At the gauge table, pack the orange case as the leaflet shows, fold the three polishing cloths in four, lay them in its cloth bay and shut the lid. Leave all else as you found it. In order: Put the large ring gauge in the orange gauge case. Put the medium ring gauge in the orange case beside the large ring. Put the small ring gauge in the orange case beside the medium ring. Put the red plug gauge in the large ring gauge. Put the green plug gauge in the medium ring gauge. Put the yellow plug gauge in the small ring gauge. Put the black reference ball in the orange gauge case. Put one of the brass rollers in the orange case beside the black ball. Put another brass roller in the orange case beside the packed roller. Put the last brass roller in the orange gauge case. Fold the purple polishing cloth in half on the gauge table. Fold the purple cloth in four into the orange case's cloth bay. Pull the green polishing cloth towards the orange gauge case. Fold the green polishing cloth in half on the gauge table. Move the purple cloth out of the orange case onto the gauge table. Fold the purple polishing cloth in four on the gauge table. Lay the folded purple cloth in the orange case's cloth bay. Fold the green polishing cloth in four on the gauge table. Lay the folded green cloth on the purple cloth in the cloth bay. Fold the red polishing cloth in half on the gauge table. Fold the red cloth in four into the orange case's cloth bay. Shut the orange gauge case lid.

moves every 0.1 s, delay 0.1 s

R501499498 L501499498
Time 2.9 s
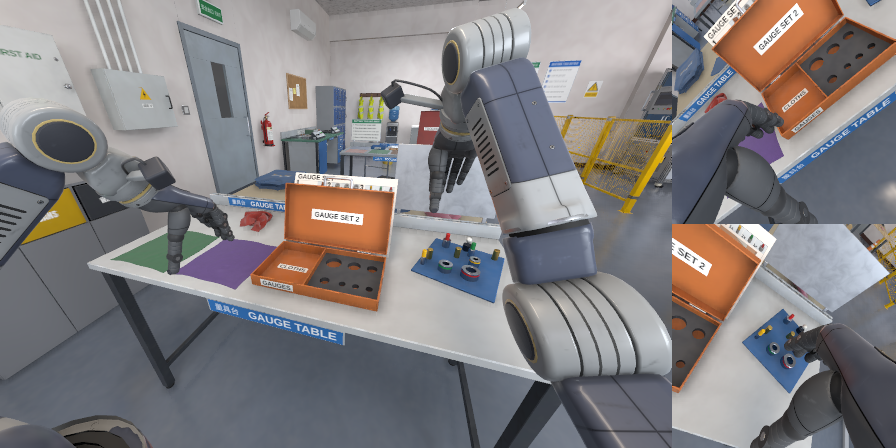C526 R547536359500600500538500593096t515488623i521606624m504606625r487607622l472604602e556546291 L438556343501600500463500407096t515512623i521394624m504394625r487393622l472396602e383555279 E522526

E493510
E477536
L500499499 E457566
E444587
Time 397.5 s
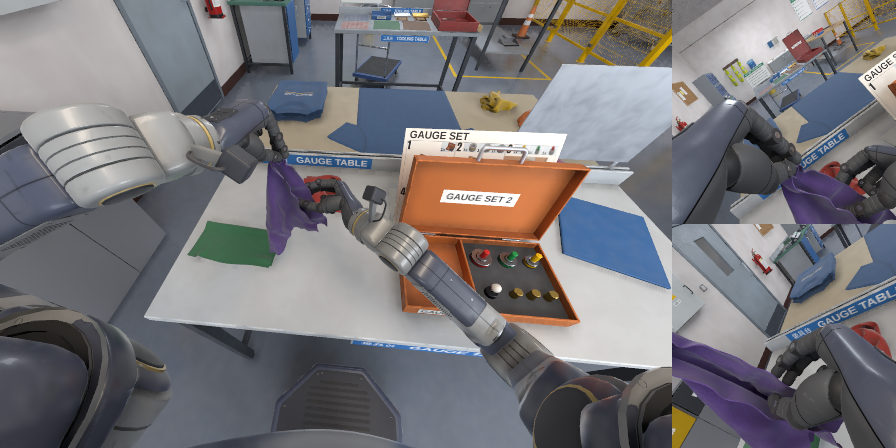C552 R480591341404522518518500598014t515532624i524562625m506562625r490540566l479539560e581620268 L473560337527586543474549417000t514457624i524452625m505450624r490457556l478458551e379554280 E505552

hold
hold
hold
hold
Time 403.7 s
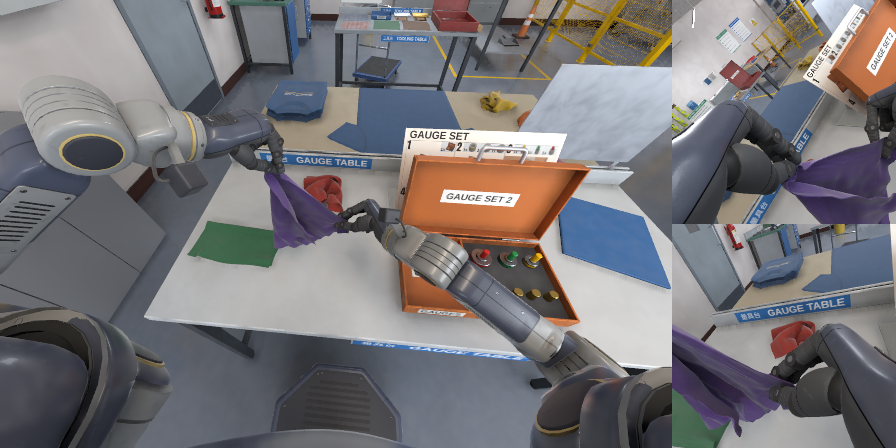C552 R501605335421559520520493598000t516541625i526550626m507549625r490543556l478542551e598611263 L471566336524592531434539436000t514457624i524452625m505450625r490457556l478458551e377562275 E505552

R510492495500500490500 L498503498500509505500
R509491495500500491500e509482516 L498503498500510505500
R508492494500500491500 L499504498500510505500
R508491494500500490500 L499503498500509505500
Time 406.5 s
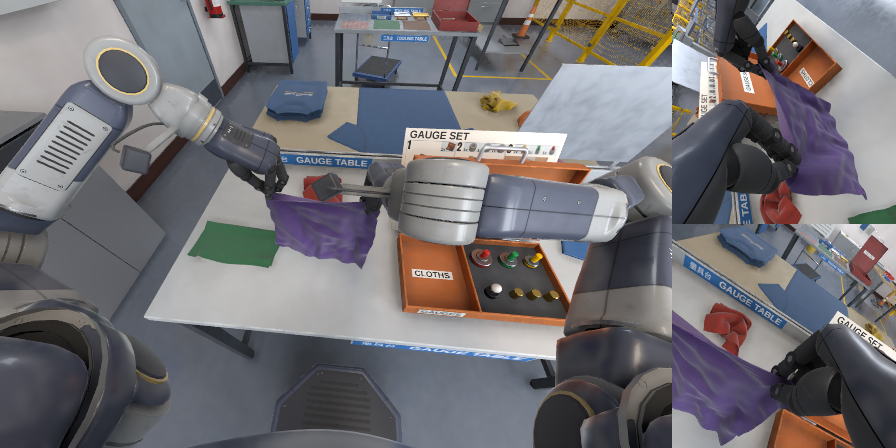C552 R514581326490597520506481598000t516543624i527551626m503546623r490543556l478542551e593555302 L466578333504598517401502510000t514456624i524452625m506448625r490457556l478458551e384564289 E505552

hold
hold
hold
hold
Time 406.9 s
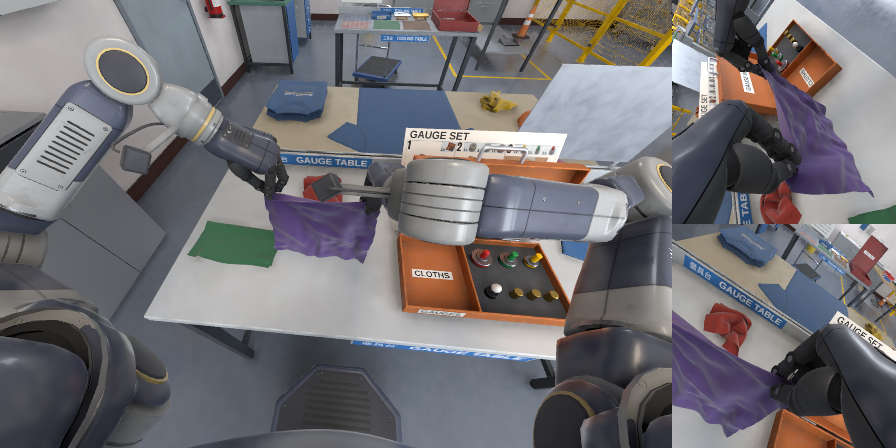C552 R514581326490597520506481598000t516543624i527551626m503546623r490543556l478542551e593555302 L466578333504598517401502510000t514456624i524452625m506448625r490457556l478458551e384564290 E505552

hold
hold
hold
hold
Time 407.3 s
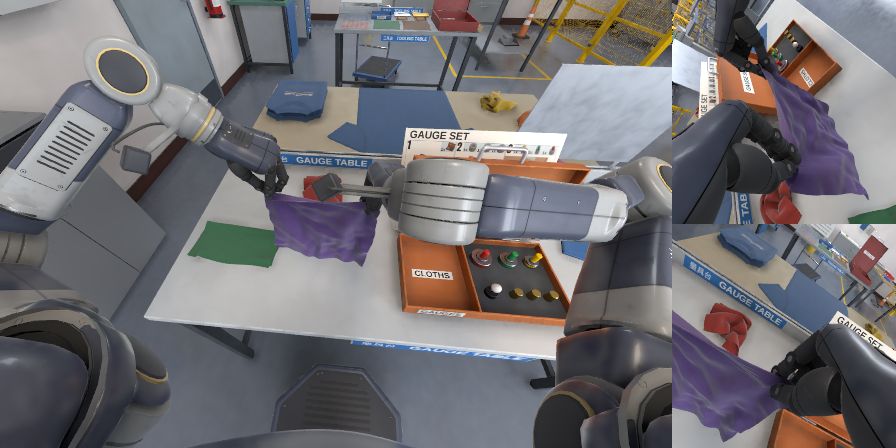C552 R514581326490597520506481598000t516543624i527551626m503546623r490543556l478542551e593555302 L466578333504598517401502510000t514456624i524452625m506448625r490457556l478458551e384564290 E505552

hold
hold
hold
hold
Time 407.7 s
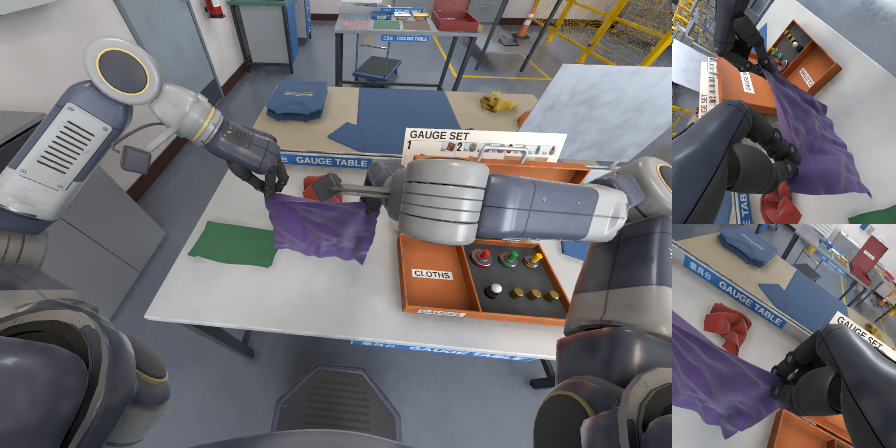C552 R514581326490597520506481598000t516543624i527551626m503546623r490543556l478542551e593555302 L466578333504598517401502510000t514456624i524452625m506448625r490457556l478458551e384564290 E505552

hold
hold
hold
hold
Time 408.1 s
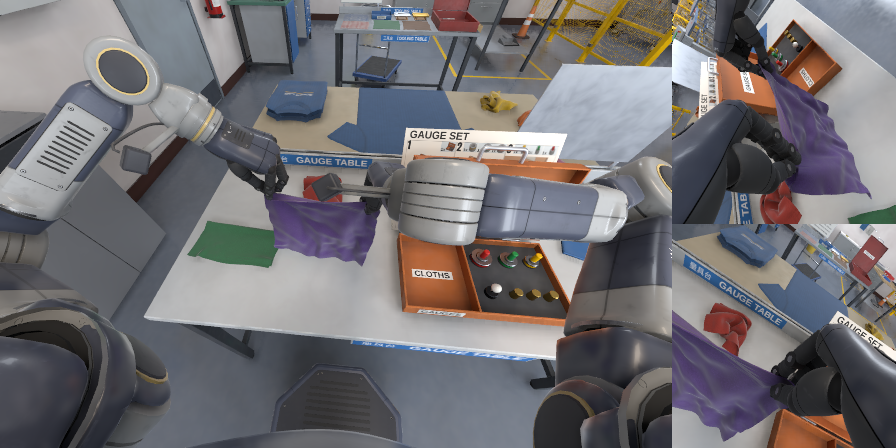C552 R514581326490597520506481598000t516543624i527551626m503546623r490543556l478542551e593555302 L466578333504598517401502510000t514456624i524452625m506448625r490457556l478458551e384564290 E505552

hold
hold
R501501496499502498500e496493502 L499502496500500501500
R500502492498503495500e491481504 L500504492499501502500
R499502488498504493500e487475506 L499506489499502502500
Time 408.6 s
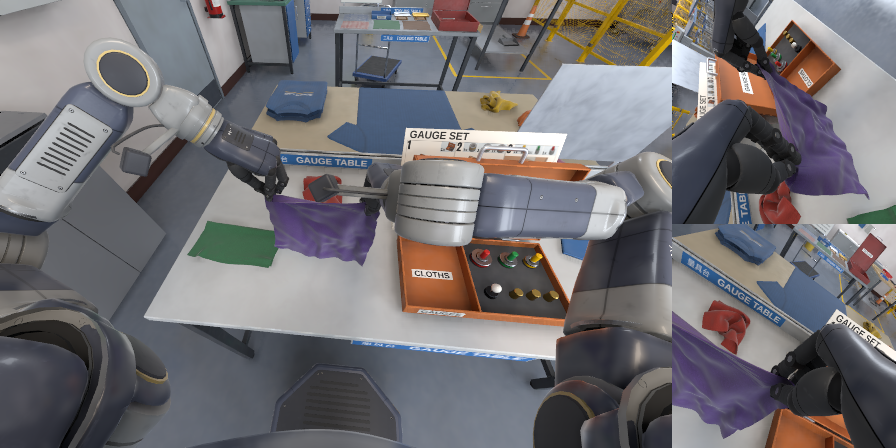C552 R514582325492598519507482598000t516543624i527551626m503546623r490543556l478542551e592553303 L466578332503598517401502511000t514456624i524452625m506448625r490457556l478458551e384564289 E505552

R499503486498504493500e485471504 L500508488499503502500
R499505485497503495500e488473501 L500509487
R500507485497502497500e492478499 L500510486499501501500
R501507484e495482497 L501510486
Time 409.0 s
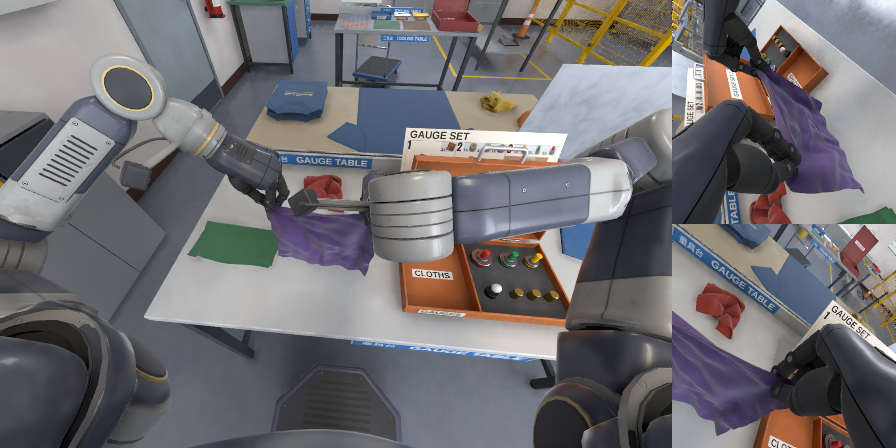C552 R513583319502599516511484598000t516543624i527551626m503546623r490543556l478542551e585541305 L466582327502599515401500514000t514456624i524452625m506448625r490457556l478458551e384565288 E505552

R502508484499500500500e497490498 L501511486
R502510486e498496500 L500511487499499501500
R501511490498500500500e499495499 L500511490
R501513497e502495498 L500513495
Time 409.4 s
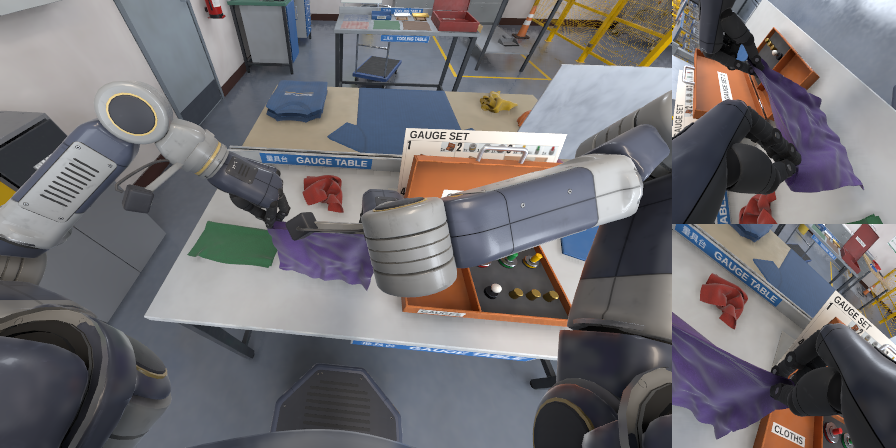C552 R514587314503599515511485598000t516543624i527551626m503546623r490543556l478542551e583536305 L466587321502599514401500515000t514456624i524452625m506448625r490457556l478458551e382569285 E505552

R502515502498500501500e505499497 L500514499499500500500
R502515504 L501515502498500500500
R503514505 L501515505498499501500
R503512507498500500500 L501513507
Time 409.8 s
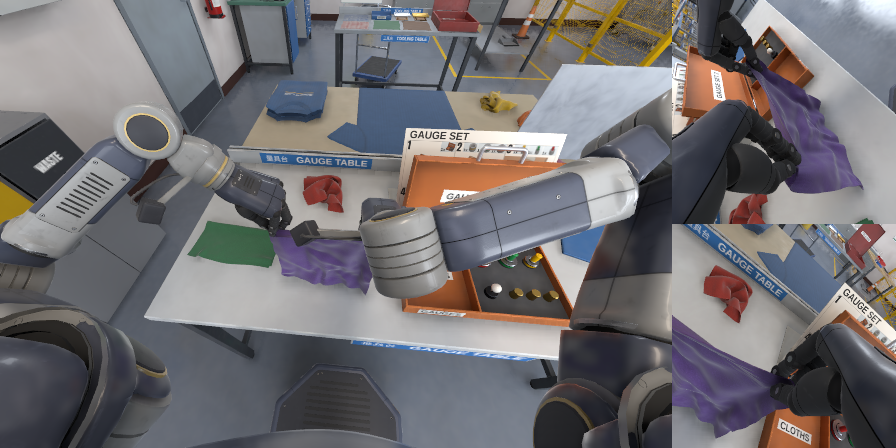C552 R514593315502599513511487599000t516543624i527551626m503546623r490543556l478542551e583535304 L466593322502599512401500515000t514456624i524452625m506448625r490457556l478458551e382572284 E505552

R503511509 L502512507
R503511510499500501500 L502511509499500501500
R503510511499500501500 L502510510
R504509512 L502509512499499500500
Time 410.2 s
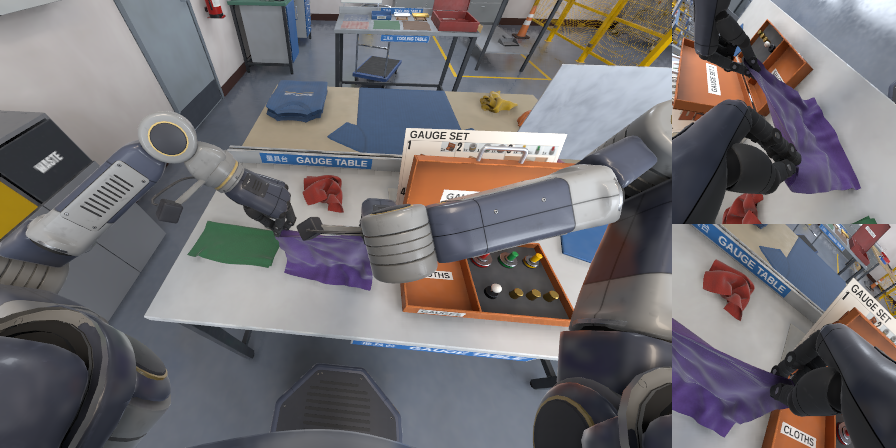C552 R515598319502599511511489599000t516543624i527551626m503546623r490543556l478542551e586538304 L467598326501599511401500515000t514456624i524452625m506448625r490457556l478458551e384575285 E505552

R504510512499500501500 L502509512499499500500
R503510512e507504497 L502509512499500501500
R504510511499500500500 L502509513
R504510511499500500500 L502510512499499501500e504499507
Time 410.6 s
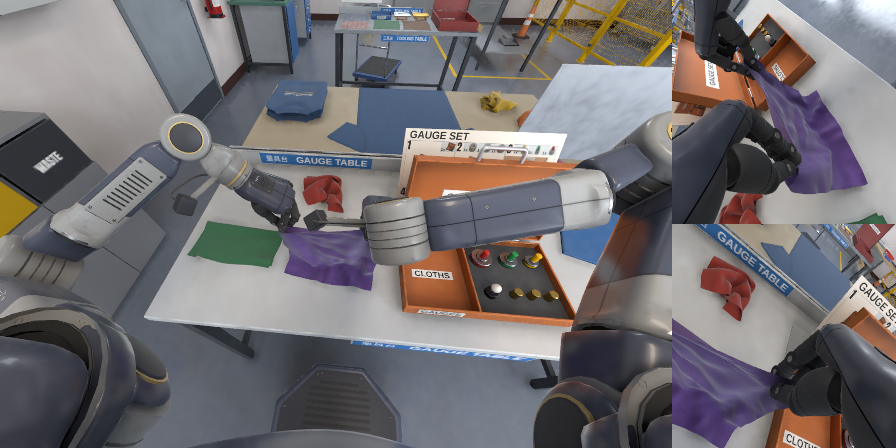C552 R516602325502600509511491599000t516543624i527551626m503546623r490543556l478542551e588540303 L468602331501600509401500515000t514456624i524452625m506448625r490457556l478458551e386577288 E505552

R503511510499500501500e508514499 L502510511
R503510510499500501500e508515499 L502510511
R504510510e506512499 L502511511499500500500
R504511510499500500500e505509499 L502511511
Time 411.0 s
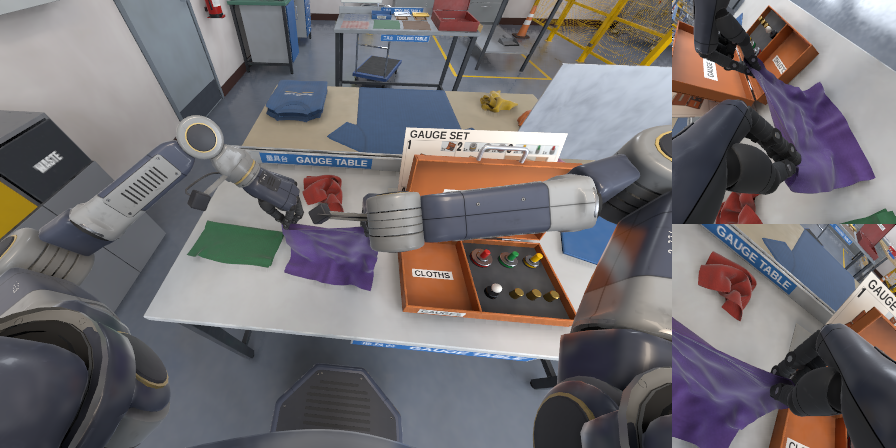C552 R516606330501600508511492599000t516543624i527551626m503546623r490543556l478542551e590544303 L469607336501600508401500515000t514456624i524452625m506448625r490457556l478458551e388577291 E505552

R503512510498500500500e505507499 L502510510499499501500
R503511510 L501510510499499501500
R503511509499500501500 L501510511499500501500
R503511510499500501500 L502511511
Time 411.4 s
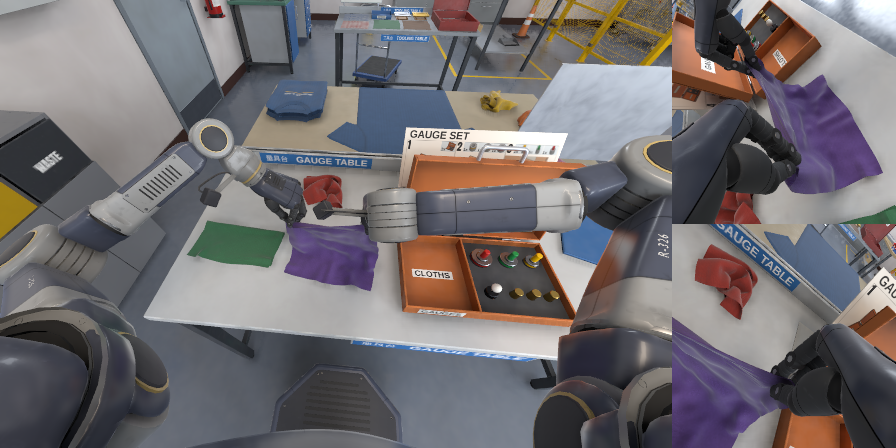C552 R517611335501600505512495599000t516543624i527551626m503546623r490543556l478542551e592548302 L470612342501600505401500515000t514456624i524452625m506448625r490457556l478458551e392579295 E505552

R503511510 L502511511499499501500
R504511510499500501500 L502511510
R503511509 L501511510
R503511509499500500500 L502510511499500501500
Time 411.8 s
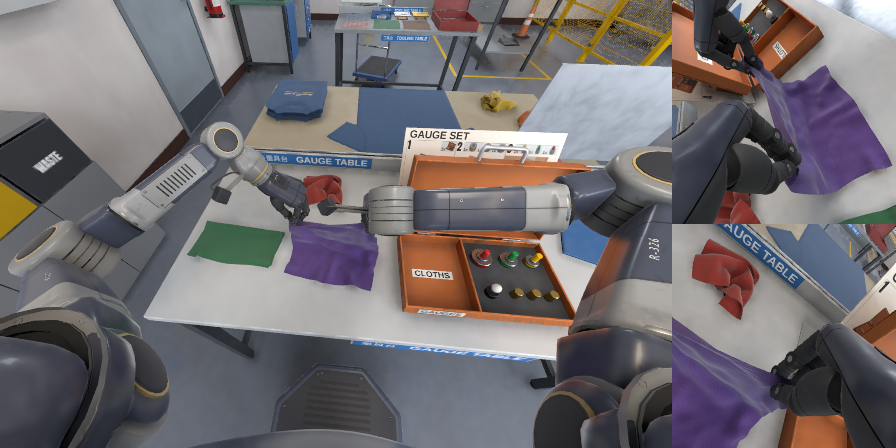C552 R518615339500600504512496599000t516543624i527551626m503546623r490543556l478542551e592551302 L471616346500600504401500514000t514456624i524452625m506448625r490457556l478458551e394580296 E505552

R503512510 L501510511
R503512510499500501500e500505500 L501511510
R503511510 L501511511499499500500
R504511509499500500500 L502511511
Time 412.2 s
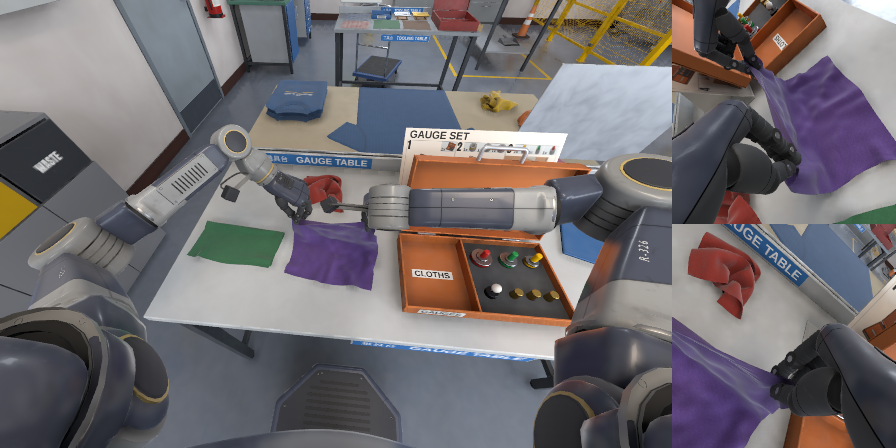C552 R519620344500600502512498599000t516543624i527551626m503546623r490543556l478542551e592553302 L472621351500600502401499515000t514456624i524452625m506448625r490457556l478458551e397581299 E505552

R504511509 L502511510
R503511510 L501511510500500501500e508498508
R503511510499499501500 L501510510499500501500
R503511508 L501509510
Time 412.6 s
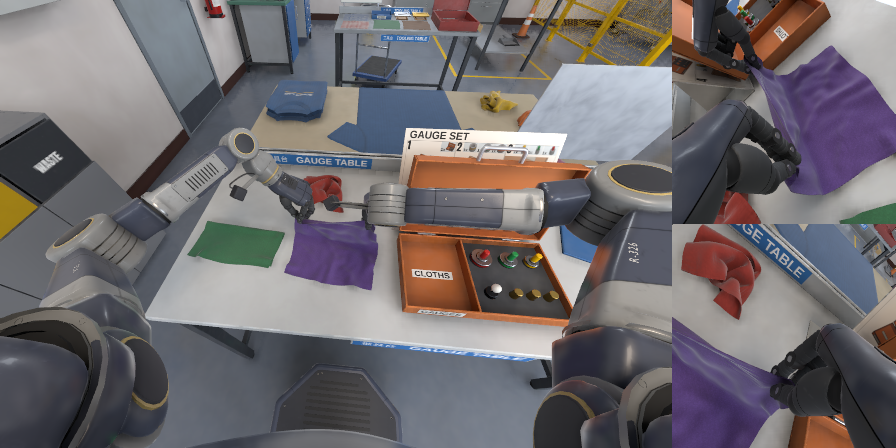C552 R520624348500600501512499599000t516543624i527551626m503546623r490543556l478542551e592556303 L473626356500600501401500515000t514456624i524452625m506448625r490457556l478458551e400582302 E505552

R503509507 L501508508500499501500
R502506505500500500500 L500506506500499501500
R502505503 L500504504
R501503501
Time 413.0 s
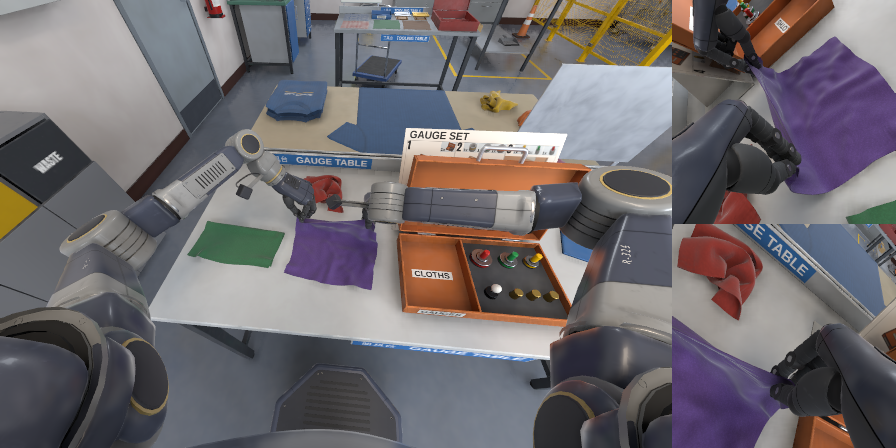C552 R520628352500600500511500599000t516543624i527551626m503546623r490543556l478542551e592558303 L473630359499600500401500515000t514456624i524452625m506448625r490457556l478458551e403583304 E505552

hold
hold
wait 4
R501502495 L499500496
R500502491e500499500 L498501492
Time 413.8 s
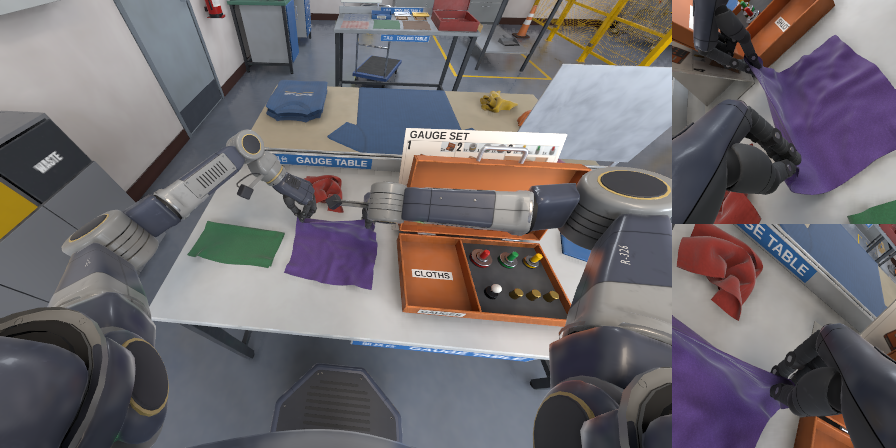C552 R521628352500600500511500599000t516543624i527551626m503546623r490543556l478542551e592558303 L473630359499600500401499515000t514456624i524452625m506448625r490457556l478458551e404583305 E505552

R499503487501501500500 L498502488500500500500
R499503485502501500500 L497502486
R499504484502500500500 L497503485500501500500
R499504484502500500500 L497503484
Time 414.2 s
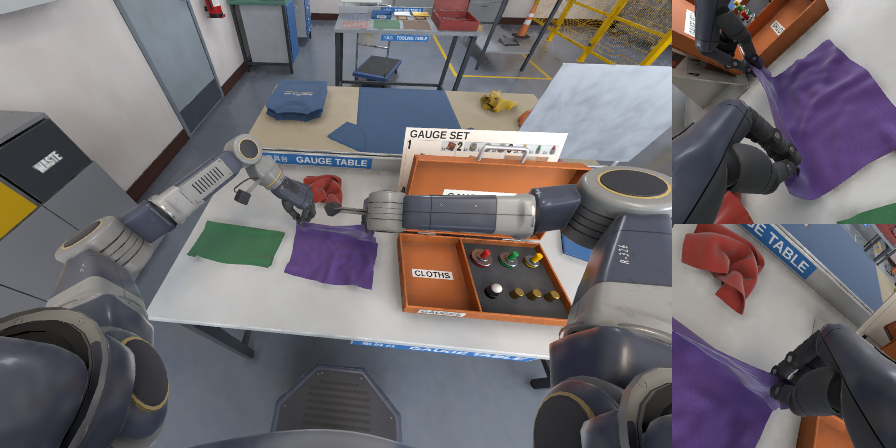C552 R520629347500600502512498599000t516543624i527551626m503546623r490543556l478542551e592559303 L473630354500600500401500515000t514456624i524452625m506448625r490457556l478458551e401585301 E505552

R499504485503501500500 L498504484500501501500e493500493
R499504485503501499500 L498504485500501501500e494501493
R498505485503500499500 L497504485500501500500e495504492
R499505485503500500500 L497505485500501500500
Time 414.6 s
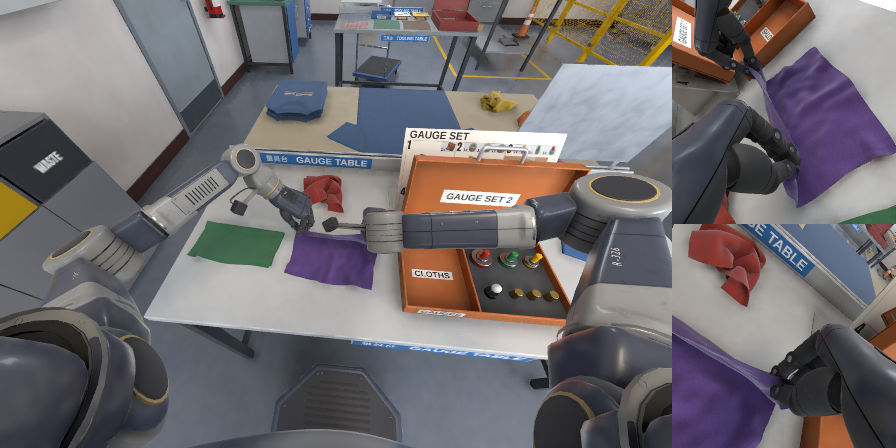C552 R519631341501600506513494599000t516543624i527551626m503546623r490543556l478542551e591561303 L472632349500600500402500517000t514456624i524452625m506448625r490457556l478458551e398586298 E505552

R499504485503500500500 L497504486500501501500
R499505485503501499500e496504503 L498505485500502501500
R499506485503501499500 L498506485500502500500
R499506485503500499500 L498506486500502500500
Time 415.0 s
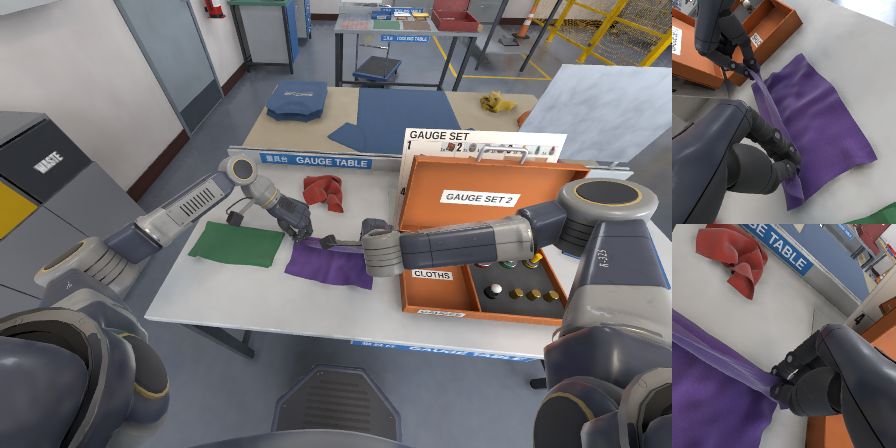C552 R518634335501599511514489598000t516543624i527551626m503546623r490543556l478542551e589564304 L471635342500600500402500520000t514456624i524452625m506448625r490457556l478458551e395589293 E505552

R499506486504500499500 L497506486500502501500
R499507486504501499500 L498506486500503501500
R499507487503501499500 L498506487
R499506488503500500500 L498505489499502500500
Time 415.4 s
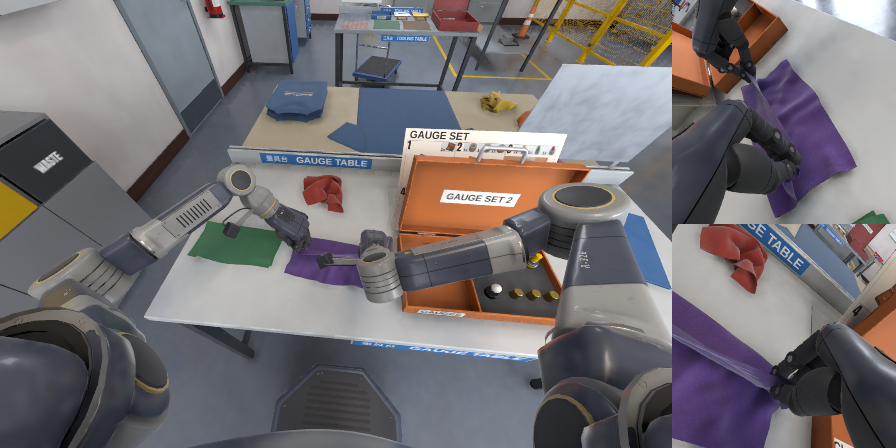C552 R518636330503599516514483598000t516543624i527551626m503546623r490543556l478542551e587567305 L471637337500600500403500524000t514456624i524452625m506448625r490457556l478458551e394591290 E505552

R500504491503500500500e495503502 L498504491
R500503494 L499503494500501501500
hold
L500500498
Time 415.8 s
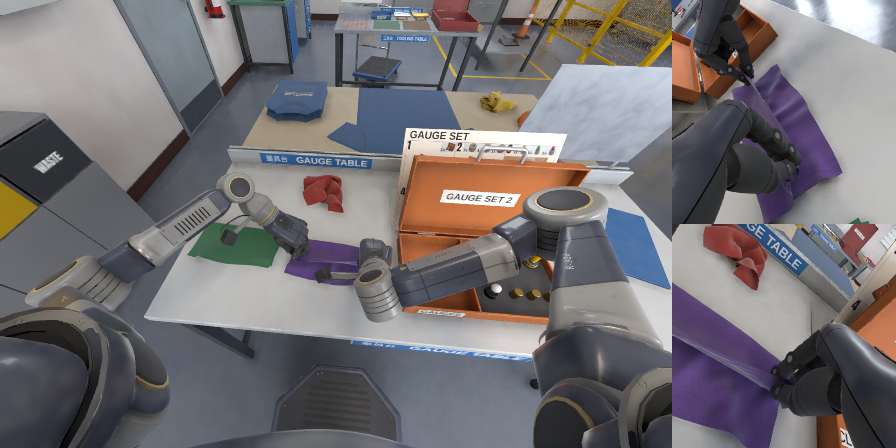C552 R517638326503598520514480597000t516543624i527551626m503546623r490543556l478542551e584570306 L470639333500600500403500526000t514456624i524452625m506448625r490457556l478458551e394593288 E505552

hold
hold
hold
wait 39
R501500496502500499500 L499500497500501500500
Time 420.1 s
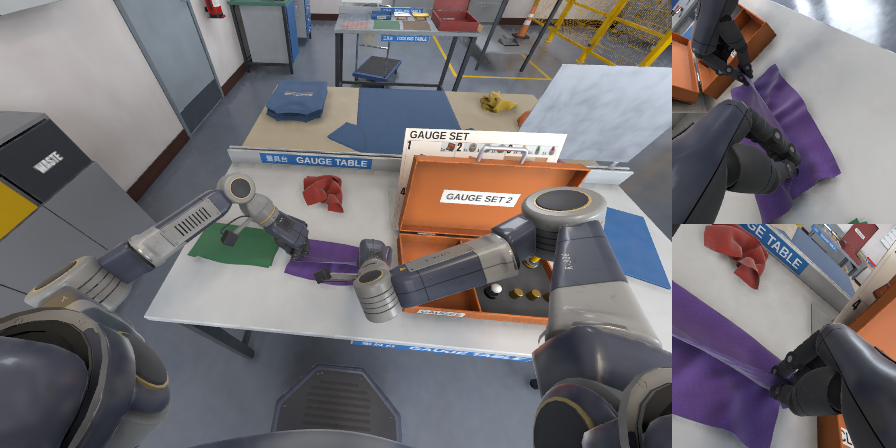C552 R517639326503598520514480597000t516543624i527551626m503546623r490543556l478542551e584570306 L470639333499600500403500526000t514456624i524452625m506448625r490457556l478458551e393592288 E505552

R500501493504501499500 L499500494500502500500
R499502491506501499500 L499501492500502500500
R499503489506501499500 L499502491500502500500e497499497
R499504490506501499500 L499503491500502500500
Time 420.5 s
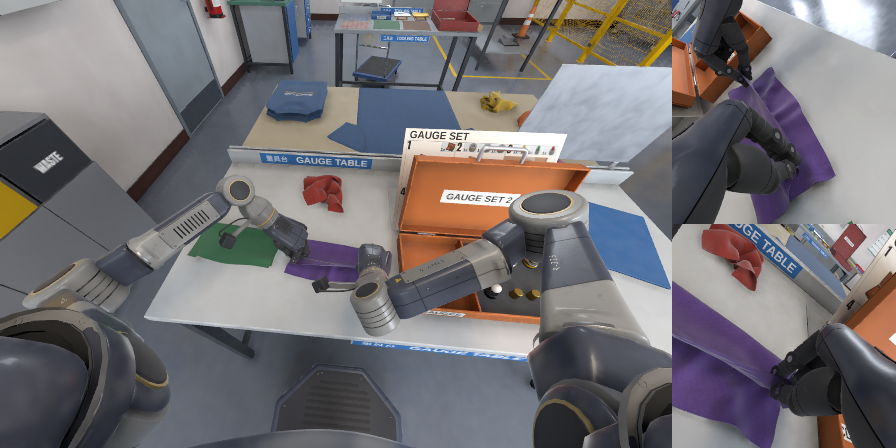C552 R517639324505596526515473595000t516543624i527551626m503546623r490543556l478542551e581572307 L470640331500600500404500528000t514456624i524452625m506448625r490457556l478458551e393593287 E505552

R499506491505501499500 L498503492500502500500
R499507492505501499500 L499505493500502500500
R499507493504501499500 L499506495
R500507495503501500500 L500507496500501500500
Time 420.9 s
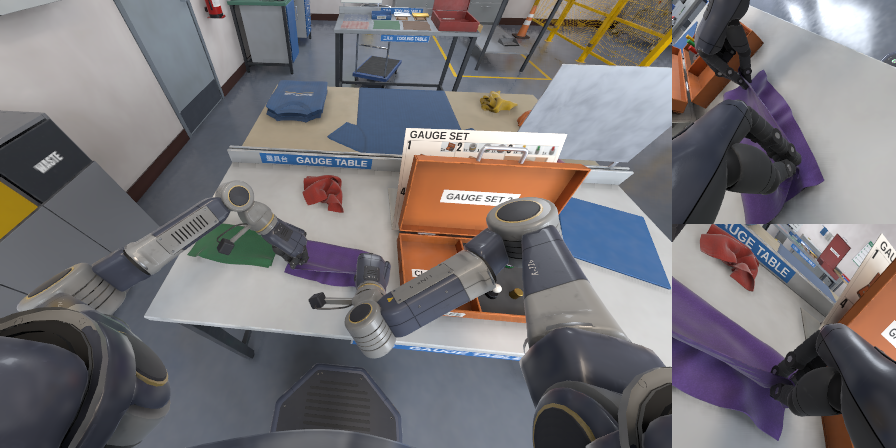C552 R516642321507594534516466593000t516543624i527551626m503546623r490543556l478542551e576577308 L469642328500600500405500531000t514456624i524452625m506448625r490457556l478458551e392593285 E505552

R500506496503500500500 L500506496
R501505496502500500500 L500505497
R501504497 L500504498
Re497499501
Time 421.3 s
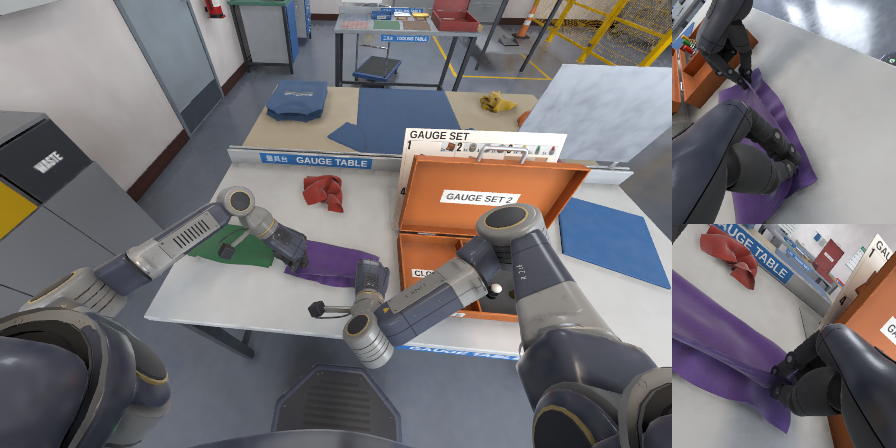C552 R516645319507593537516463591000t516543624i527551626m503546623r490543556l478542551e573581307 L469645327500600500405500531000t514456624i524452625m506448625r490457556l478458551e392595284 E505552

R501500499501500500500
hold
R501500499500500500500
Rt501523490m502493496
Rt501514494i495493497m502499498r500500502l500499501 Lt504478488i496509495m499510493r500501502l500501501
Rt499497499i498505500m502510501r500499503l501499503 Lt502499498i500493500m500496498r500501503l501502503
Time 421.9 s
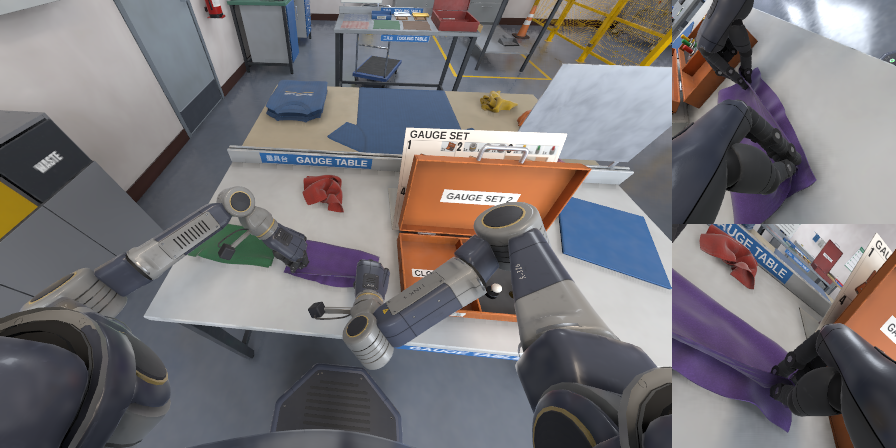C552 R516645319507593537517462591000t516543624i527551626m503546623r490543556l478542551e573581308 L469645327500600500405500531000t514456624i524452625m506448625r490457556l478458551e392595284 E505552

Rt499484500i497510499m502519502r500498508l501498507 Lt501515501i501483501m500486500r500502508l501502507
R500499499t498481501i499511499m502520502r500499505l501499505 Lt501519502i501483501m500485501r500502507l500501504
Rt499483500i499514499m502516501 Lt501520502i500484500m500488501l500501503
Rt500493500i500509500m501506500r500500502l500500502 Lt500509500i499493499m500496500r500501503l500500502
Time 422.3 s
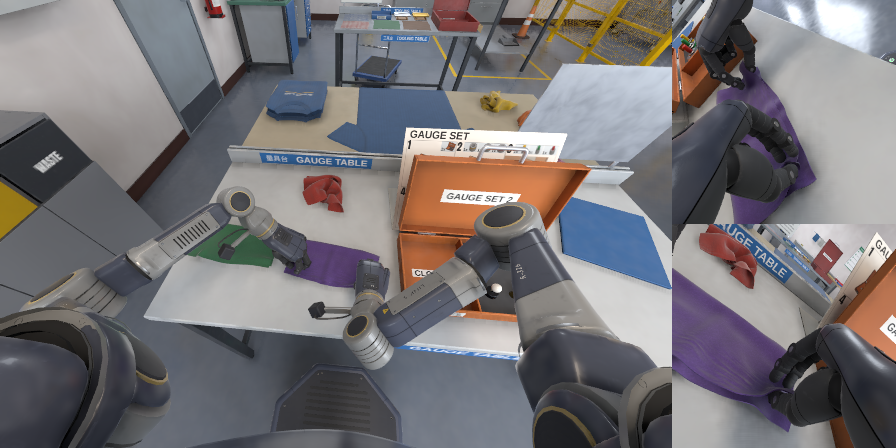C552 R516645319507593537517462591013t515532624i524559625m505562625r490541562l479540556e573581308 L469645327500600500405500531014t515466624i524438626m507436625r490459563l479460557e392595284 E505552

Rt500497500m500501500 Lt500502500i500498500
Rr500500502 Lt500498500
Rm500499500r500500502l500500501 Li500502500l501500501
Li500501500
Rt500498501r500499501
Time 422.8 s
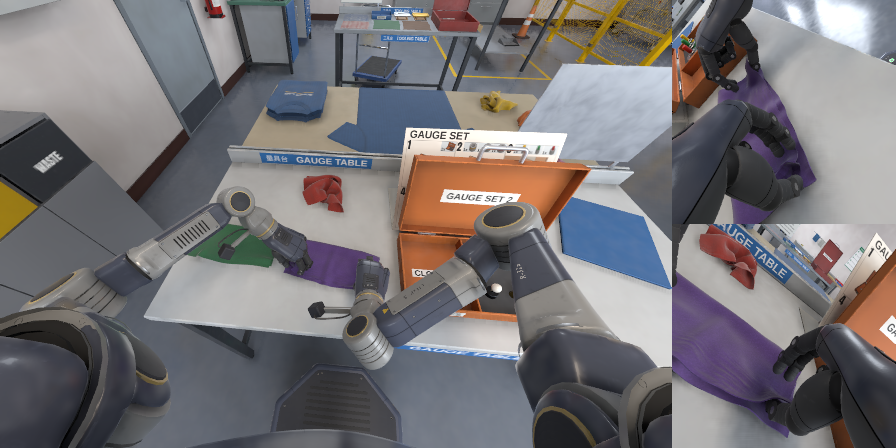C552 R516644319507593537517462591026t515527624i524568625m506568625r490541565l478540559e573580308 L469645327500600500405500531027t515474625i524432625m507432625r490460566l479461559e392595284 E505552

R500499498l501499501 Ll500500501
R499495492 L500497499
R498490485499499500500 L500495499
R498484485495497499500t500501500 L499492499
R498480488492493499500 L499490499
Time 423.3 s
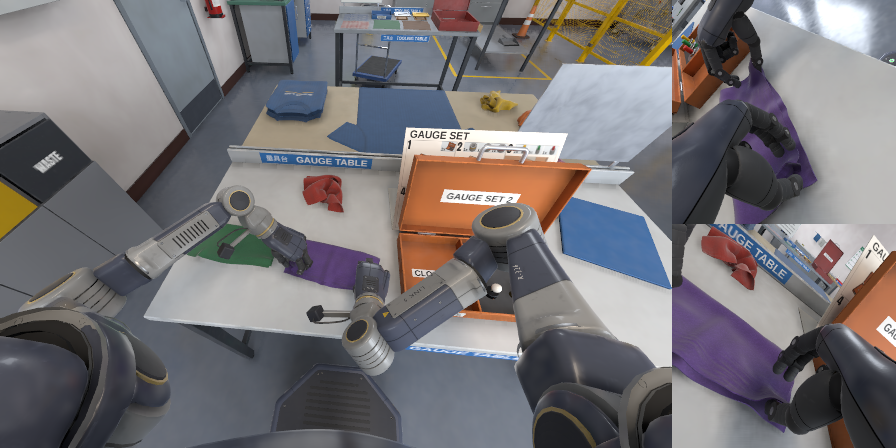C552 R516642316507593537516463591028t515525625i524568625m506568625r490540566l479539560e572581308 L469644327500600500405500531026t515474625i524432626m507432625r490460566l479461560e392595284 E505552

R500482493491490499500e517475501 L500490499
R501486498491489499500e521470500 L501491499
R501489500492489499500 L501491499
R502490500492489499500 L501490499
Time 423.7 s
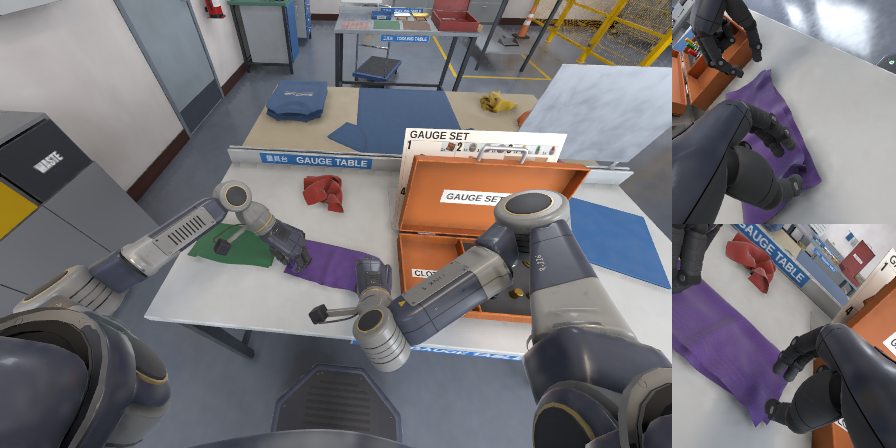C552 R515635313504597525503475597027t515526625i524568625m506568625r490540566l479539560e578572308 L468640327500600500405500531026t515474625i524432626m507432625r490460566l479461560e391593284 E505552

R502490501493488499500 L502490499501499500500
R502491502494488499500 L502490499e498494503
R503492503494487499500 L502491499500498500500e498493503
R504493504494487499500 L503491498500497500500
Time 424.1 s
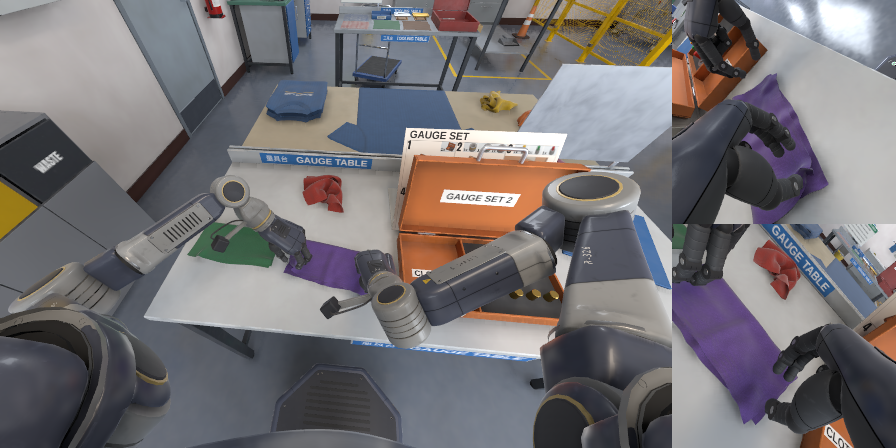C552 R516631313503599515485486598027t515526625i524568625m506568625r490540566l479539560e588561305 L469636327500600501405500530026t515474625i524432626m507432625r490460566l479461560e391591285 E505552

R504494506495486499500 L503490498500497500500
R504495507496486500500e520473483 L503490499500497500500
R505496508497487500500 L504492499500497500500
R505497508498489500500 L504493498500497500500
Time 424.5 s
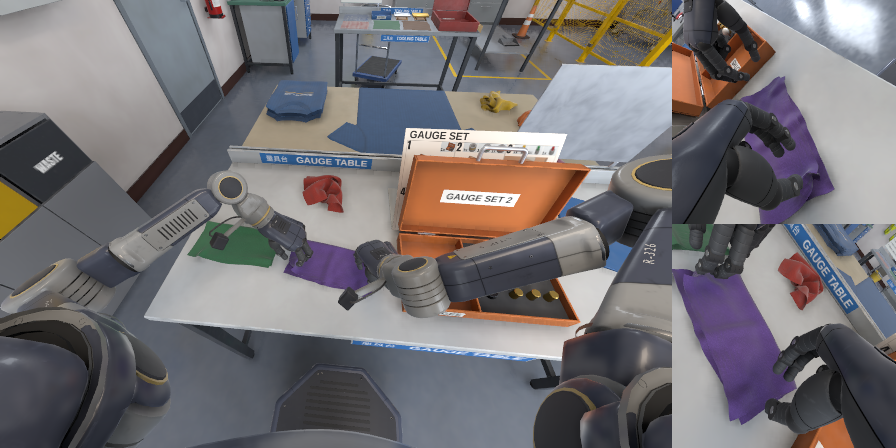C552 R517629316502600507464494593027t515526625i524568625m506568625r490540566l479539560e598549298 L470632327500600500403500526026t515474625i524432626m507432625r490460566l479461560e390590285 E505552

R503498507499491501500 L503494498500497500500
R502499505499493501500 L502496499
R502500502 L501498499
hold
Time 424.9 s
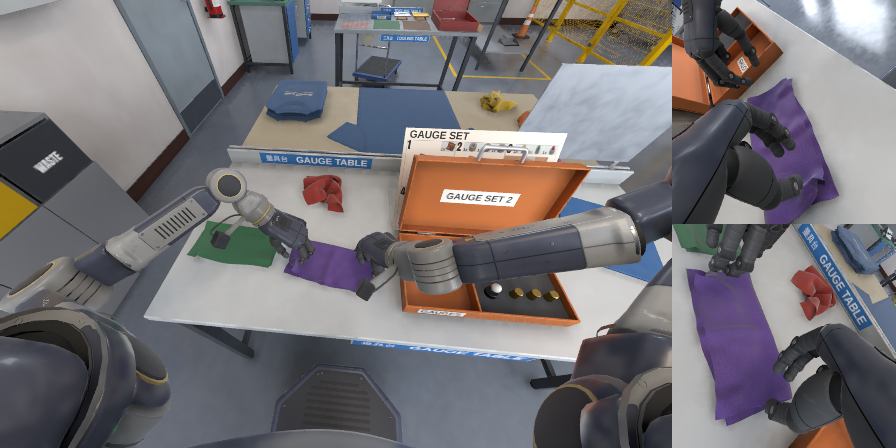C552 R518628319501600505451496587027t515526625i524568625m506568625r490540566l479539560e602543293 L471629327500600500402500522026t515474625i524432626m507432625r490460566l479461560e390589286 E505552

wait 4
R500500499
hold
R500500499
hold
hold
R500500499e501505500
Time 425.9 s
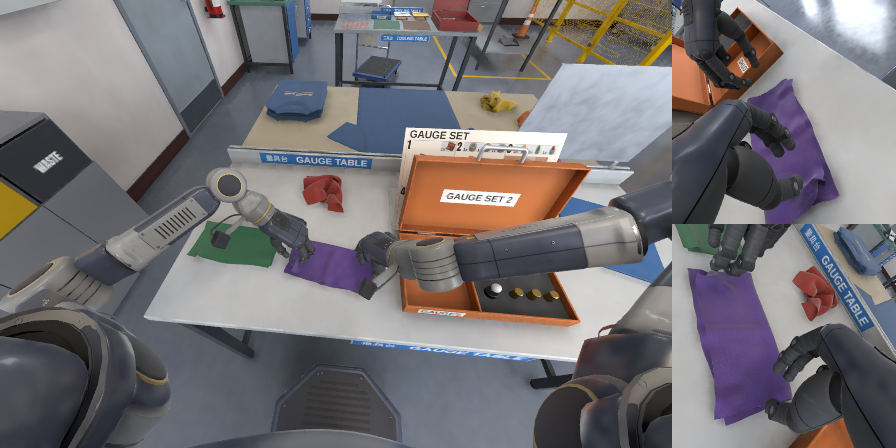C552 R519628319501600505451496587027t515526625i524568625m506568625r490540566l479539560e602543293 L471629327500600500402500522026t515474625i524432626m507432625r490460566l479461560e390589286 E505552

Re508521496
Re513533492
Re513537490
Re511537489
